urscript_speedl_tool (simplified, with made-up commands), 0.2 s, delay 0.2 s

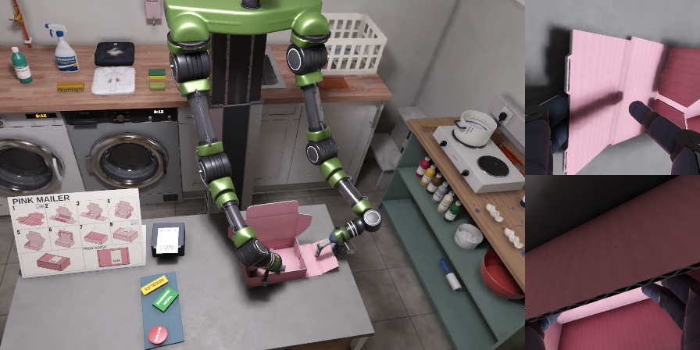R 140 1331 847, -1 92 39, -99 -5 10, 61, tips 0 -40 146, 12 39 147, -12 38 146. L 364 1324 915, -46 87 -15, -83 -48 -27, 34, tips 0 26 145, 12 -25 147, -12 -25 147. Base. Camera 1354, 7 70 71, 100 -9 0

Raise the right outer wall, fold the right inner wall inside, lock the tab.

right: speedl(in_tool([0.000, 0.000, 0.000, 0.00, 0.00, 0.00]), a=5)
right: rq_move(162)
right: set_thumb([0.000, 0.008, -0.002])
right: set_index([0.000, -0.006, -0.001])
right: set_middle([0.000, 0.000, 0.000])
left: speedl(in_tool([-0.006, 0.132, -0.052, 0.00, 0.00, 0.00]), a=5)
left: rq_move(187)
left: set_thumb([0.000, 0.000, 0.000])
left: set_index([0.000, 0.000, 0.000])
left: set_middle([0.000, 0.000, 0.000])
set_base([0.000, 0.000, 0.00])
